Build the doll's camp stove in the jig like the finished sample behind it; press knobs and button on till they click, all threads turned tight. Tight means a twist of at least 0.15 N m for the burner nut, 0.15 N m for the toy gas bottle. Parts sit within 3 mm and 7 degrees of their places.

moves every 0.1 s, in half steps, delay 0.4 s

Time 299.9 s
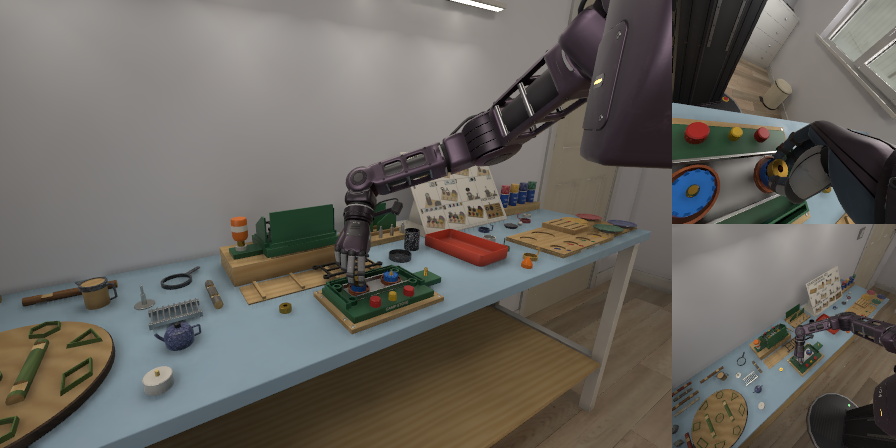C517 R512575403500600500474500403015t512525604i521554605m503552604r492534552l483533547e573506409

R501500497500612500500t505523491l500501499
R499500496498604501500r499501499e558494497
R498500494498596501500e551524480
R498500494499596503500
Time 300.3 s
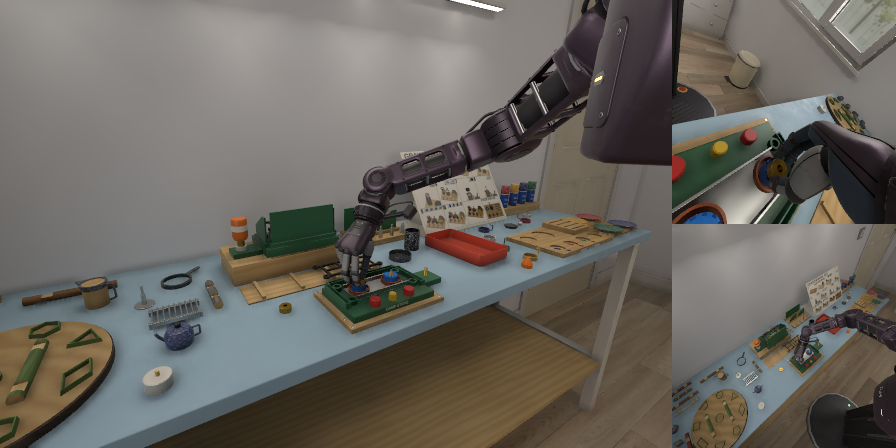C517 R512575403501600501425501434015t511525604i520554605m505553605r492534549l483533544e586504410

R498500494500602500500e537568448
R498498497503610501500t505522491i498488496m501490496r500501499l500501499
R497498499503620501500
R497498499501614502500
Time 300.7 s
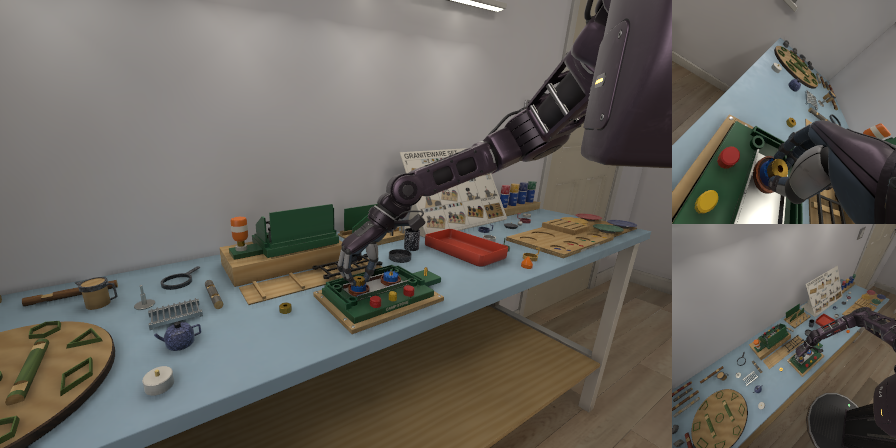C517 R512575403501600499400501492015t512525604i520554605m504553605r491534548l482534544e596506408

R497498499501576502500
R498498501500534500500
R498498501502508499500t507521493i498490497r500501499
Rt508521493i498491497m499490496
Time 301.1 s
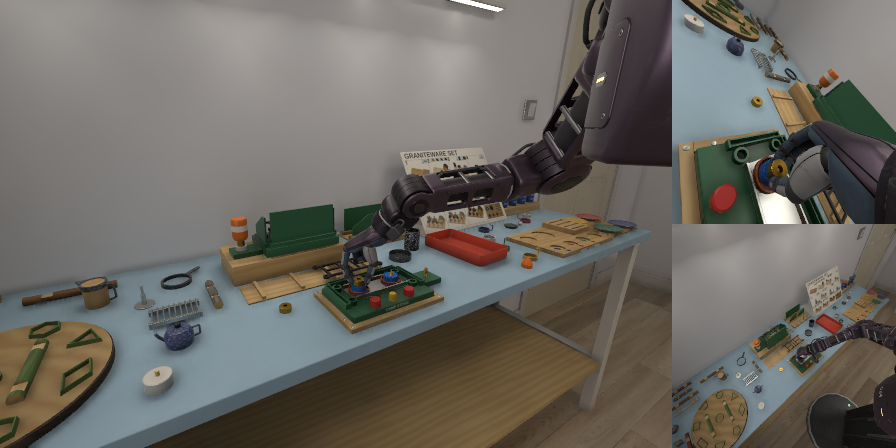C517 R512575402501600500415501552016t511525604i520553605m505553605r492535547l482535543e599518399

Rt508520493m499491496
Rt508518494i498492498m499492497
Rt503508498i499496499m500496499
Rt499500500i501500500m501500500
